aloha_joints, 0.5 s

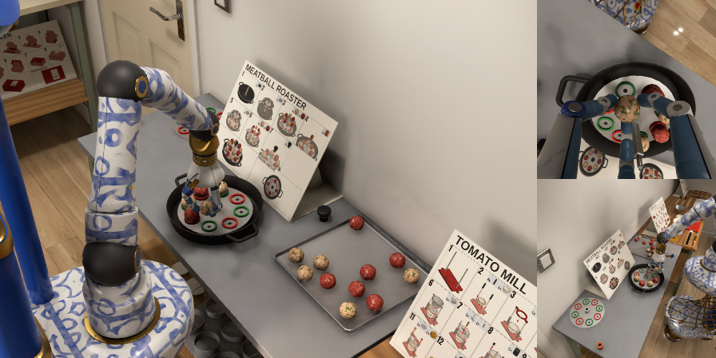R joints -50 26 -21 116 15 42 -70, 402 218 92, -1 1 -100, 1 100 1, 33, tips 0 -24 146, 22 13 146, -21 13 146. Torso joints 515. Base. Camera -266 -990 1235, 46 65 -61, 81 -58 0
[-0.865, 0.447, -0.368, 2.020, 0.261, 0.725, -1.230, 0.23, 0.000, -0.024, 0.146, 0.022, 0.013, 0.146, -0.021, 0.013, 0.146, 0.515, 0.000, 0.000, 0.000]

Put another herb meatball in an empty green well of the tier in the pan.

[-0.818, 0.532, -0.321, 2.037, 0.306, 0.624, -1.275, 0.12, 0.000, -0.019, 0.144, 0.016, 0.009, 0.143, -0.015, 0.009, 0.143, 0.515, 0.000, 0.000, 0.000]
